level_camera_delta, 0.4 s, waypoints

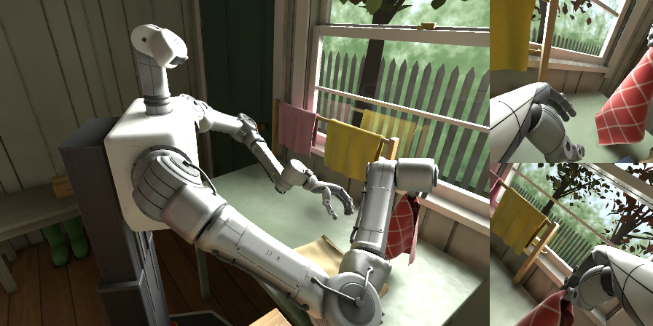R 484 487 727, 26 92 30, 58 -39 71, 0, tips 18 46 134, 27 53 135, 9 54 136, -11 46 128. L 342 673 874, 30 64 -70, -92 2 -38, 49, tips 13 -18 134, 25 -83 135, 7 -84 135, -12 -84 131. Base. Camera 1598, -1 46 89, 100 2 0

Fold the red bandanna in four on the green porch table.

R496464509504505497500t505539477i491476487m497487493r500500500 L501496498487489494505t500502500i500497500m500498500r500498500 B500500500
